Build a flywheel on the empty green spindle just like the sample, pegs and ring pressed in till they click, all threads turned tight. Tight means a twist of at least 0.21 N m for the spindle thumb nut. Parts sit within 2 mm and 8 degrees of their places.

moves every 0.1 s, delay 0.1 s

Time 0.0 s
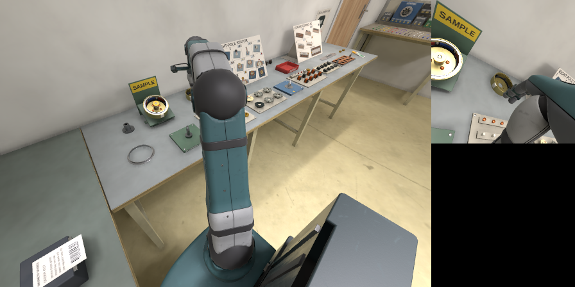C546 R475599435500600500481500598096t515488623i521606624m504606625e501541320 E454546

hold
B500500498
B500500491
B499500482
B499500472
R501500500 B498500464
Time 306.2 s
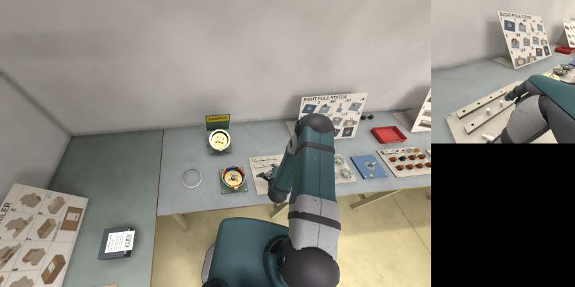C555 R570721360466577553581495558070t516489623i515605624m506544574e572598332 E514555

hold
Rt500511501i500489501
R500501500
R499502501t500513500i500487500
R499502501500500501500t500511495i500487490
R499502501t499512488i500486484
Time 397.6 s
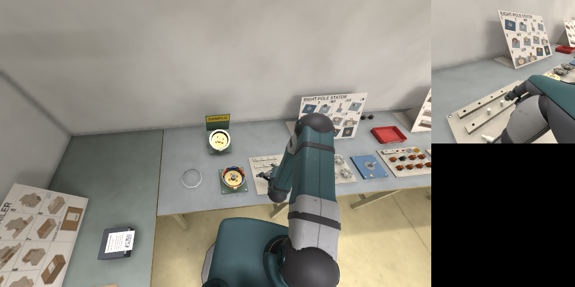C555 R570721360466578553581496558069t515489623i515604624m506543574e571598332 E514555

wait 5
R500501500t500509501i499489501
R499502500t500515501i499487501
R499502501t500515499i500488499
R499502501t500512494i500490491
Rt500512487i501488483
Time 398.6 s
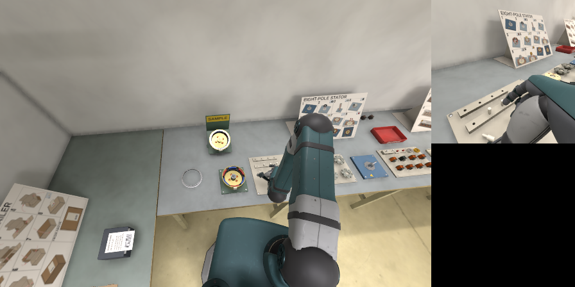C555 R570722360466578553581496559048t515503624i515589625m506543574e571598332 E514555

R500502501t501511484i501489484
R500502501500500501500t501511488i501491491
R499502501t501512493i501490497
R499502501i502488500
Rt501510499i501492499
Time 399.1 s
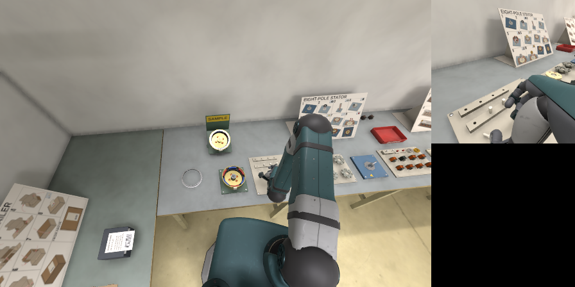C555 R569723361465577553581497558021t516521607i517571608m506543574e571599333 E514555

R500502500i501495500
R499502501t501505500i500497500
R499502501500500501500t500499500i500499500
Rt499495500i500498500m500500499
R500502501t500501500i500499500m499500500
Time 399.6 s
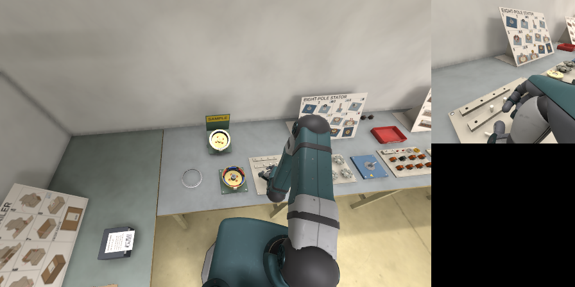C555 R569724361464577553581497558010t517529606i518564608m506543574e571600333 E514555

R499502501t500499500
R499502501m500500499
R499502500500500501500t500500499i500499500m500500501
R499502500t500501500m501500500
R499502501t500501500
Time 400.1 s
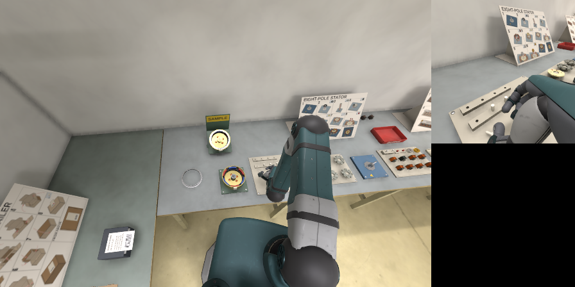C555 R568725362464577553581498558010t517528606i518563608m506543574e570601333 E514555

R500502501t501503501i500501500m500500501
R500502501t501500500i500500499m499500500
R499502501t500502500i500501500
R499502501500500501500
hold
